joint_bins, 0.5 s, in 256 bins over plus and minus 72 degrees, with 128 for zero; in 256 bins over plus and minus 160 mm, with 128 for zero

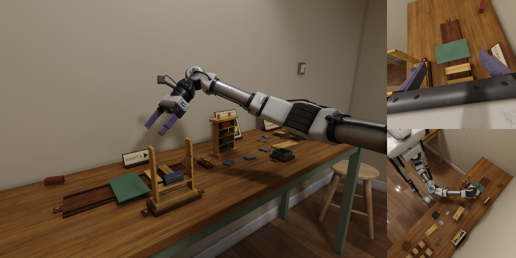R joints 21 85 -59 58 -72 84 -51, 893 212 998, 0 74 -67, 100 -2 -2, 110. Torso joints 552. Base. Camera 324 429 1142, 82 -52 -25, -55 -84 -4

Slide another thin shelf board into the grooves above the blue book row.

132 112 121 133 122 118 119 254 128 128 128 128
